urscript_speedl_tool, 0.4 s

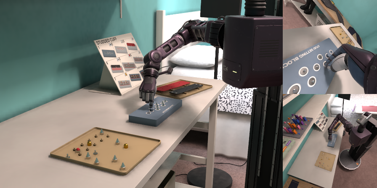R 39 431 1343, 0 100 -1, -21 -1 -98, 0, tips 13 31 104, 14 45 106, 6 37 59, -9 34 53, -18 33 48. Base. Camera 475, 0 27 96, 100 0 0

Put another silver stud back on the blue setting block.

speedl(in_tool([0.000, 0.000, 0.000, 0.00, 0.00, 0.00]), a=5)
rq_move(227)
set_thumb([-0.001, -0.025, 0.003])
set_index([-0.003, 0.031, 0.001])
set_middle([0.000, 0.000, 0.000])
set_ring([0.000, 0.000, 0.000])
set_little([0.000, 0.000, 0.000])
set_base([0.000, 0.000, 0.000])
